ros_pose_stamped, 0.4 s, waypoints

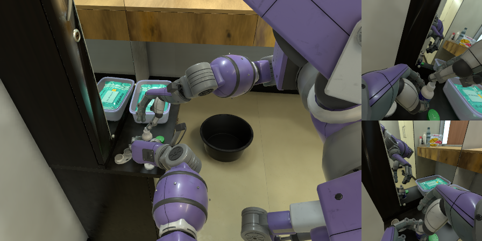R 505 -258 107, 40 38 -84, 69 -72 0, 28, tips 15 25 124, 23 69 125, 6 69 126, -10 40 66. L 506 -247 33, 15 -81 -57, -98 -18 0, 24, tips 14 -27 125, 25 -67 126, 6 -65 125, -10 -43 56. Camera 314 318 661, 11 -73 -68, -99 -13 -2
right_pose: {position: {x: 0.5050, y: -0.2578, z: 0.1067}, orientation: {x: -0.889, y: -0.358, z: -0.265, w: 0.105}}
right_gripper: {position: 0.0283}
right_thumb: {thumb_x: 0.0151, thumb_y: 0.0253, thumb_z: 0.1244}
right_index: {index_x: 0.0235, index_y: 0.0686, index_z: 0.1252}
right_middle: {middle_x: 0.0062, middle_y: 0.0686, middle_z: 0.1257}
right_ring: {ring_x: -0.0102, ring_y: 0.0405, ring_z: 0.0658}
left_pose: {position: {x: 0.5061, y: -0.2468, z: 0.0329}, orientation: {x: 0.682, y: -0.567, z: 0.355, w: 0.295}}
left_gripper: {position: 0.0244}
left_thumb: {thumb_x: 0.0138, thumb_y: -0.0268, thumb_z: 0.1246}
left_index: {index_x: 0.0249, index_y: -0.0669, index_z: 0.1256}
left_middle: {middle_x: 0.0056, middle_y: -0.0654, middle_z: 0.1254}
left_ring: {ring_x: -0.0100, ring_y: -0.0431, ring_z: 0.0559}

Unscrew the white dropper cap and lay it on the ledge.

right_pose: {position: {x: 0.5040, y: -0.2565, z: 0.0912}, orientation: {x: -0.895, y: -0.343, z: -0.266, w: 0.100}}
right_gripper: {position: 0.0242}
right_thumb: {thumb_x: 0.0151, thumb_y: 0.0264, thumb_z: 0.1244}
right_index: {index_x: 0.0235, index_y: 0.0696, index_z: 0.1252}
right_middle: {middle_x: 0.0062, middle_y: 0.0674, middle_z: 0.1255}
right_ring: {ring_x: -0.0102, ring_y: 0.0405, ring_z: 0.0659}
left_pose: {position: {x: 0.5062, y: -0.2466, z: 0.0329}, orientation: {x: 0.682, y: -0.567, z: 0.356, w: 0.295}}
left_gripper: {position: 0.0094}
left_thumb: {thumb_x: 0.0162, thumb_y: -0.0418, thumb_z: 0.1213}
left_index: {index_x: 0.0238, index_y: -0.0592, index_z: 0.1234}
left_middle: {middle_x: 0.0055, middle_y: -0.0584, middle_z: 0.1231}
left_ring: {ring_x: -0.0100, ring_y: -0.0432, ring_z: 0.0560}
